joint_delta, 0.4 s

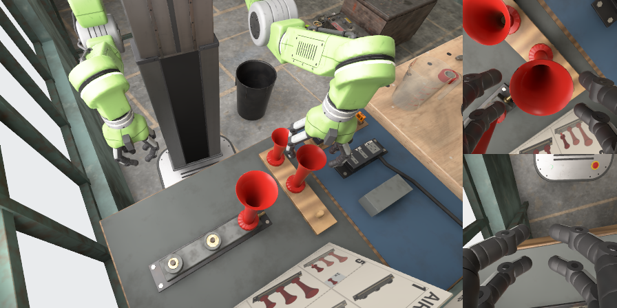R joints 0 -48 41 124 110 160 20, 259 -197 121, 0 0 -100, 0 100 0, 17, tips 18 -17 146, 18 17 146, -18 16 146, -18 -16 146. L joints -2 -30 85 62 108 162 -16, 442 187 197, 0 0 -100, 58 82 0, 74, tips 19 45 146, 18 -45 146, -18 -45 146, -18 45 146. Torso joints 827. Base. Camera 658 -114 715, -46 20 -86, 36 93 3

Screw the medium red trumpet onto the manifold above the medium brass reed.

R500502496501502498502499t500500501i500500500m500500500r500500499 L501507459500593396592487t500491500i500509500m500509500r500491500 B500500500
